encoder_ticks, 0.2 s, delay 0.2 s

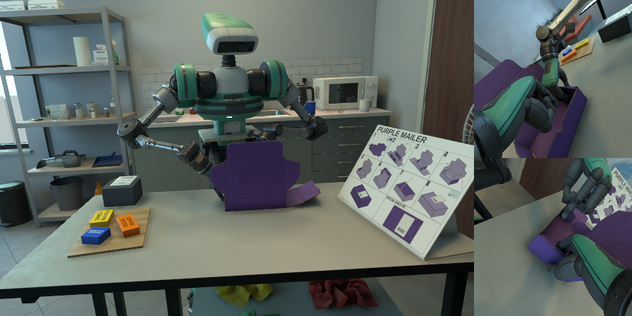R joints 28 51 -45 106 85 -61 -56, 387 -127 25, -1 6 -100, 5 100 6, 4, tips 16 40 123, 21 61 124, 4 58 125, -13 56 122, -27 57 110. L joints 18 40 -50 129 30 -43 6, 353 -40 98, 20 -32 -93, -49 78 -37, 0, tips 21 -45 80, 17 -48 125, 6 -44 75, -10 -40 66, -22 -39 60. Torso joints 284. Base. Camera 1439 -339 456, -94 24 -25, 26 97 -5
2370,2632,1534,3255,3017,1352,1407,4,16,40,123,21,61,124,4,58,125,-13,56,122,-27,57,110,2248,2499,1476,3515,2393,1555,2114,0,21,-45,80,17,-48,125,6,-44,75,-10,-40,66,-22,-39,60,284,0,0,2048

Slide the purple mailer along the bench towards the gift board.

2349,2676,1563,3244,3087,1333,1316,0,19,71,106,20,43,118,5,47,120,-12,50,120,-27,56,109,2372,2577,1449,3486,2654,1559,1961,0,22,-44,80,17,-48,125,6,-43,75,-10,-40,66,-22,-39,61,284,0,0,2048
